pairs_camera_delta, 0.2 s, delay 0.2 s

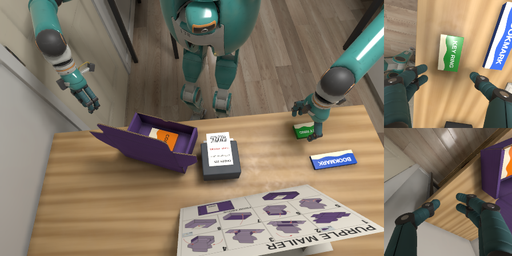R -364 -79 817, 12 67 73, 80 37 -47, 30, tips 0 -24 145, 12 23 146, -12 23 146. L 379 -12 786, 8 44 89, 21 87 -45, 81, tips 0 51 145, 12 -47 147, -12 -47 147. Base. Camera 789, -8 -44 -89

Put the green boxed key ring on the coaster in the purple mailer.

R: position x=+0 y=+0 z=+0 rotation rx=+0.0 ry=+0.0 rz=+0.0 grip=+1 thumb thumb_x=+0 thumb_y=+0 thumb_z=+0 index index_x=+0 index_y=+0 index_z=+0 middle middle_x=+0 middle_y=+0 middle_z=+0 | L: position x=+33 y=-4 z=+9 rotation rx=-0.3 ry=+1.4 rz=+4.7 grip=-7 thumb thumb_x=+0 thumb_y=-4 thumb_z=+0 index index_x=+0 index_y=+3 index_z=+0 middle middle_x=+0 middle_y=+3 middle_z=+0 | base forward=+0 left=+0 turn_left=+0.0
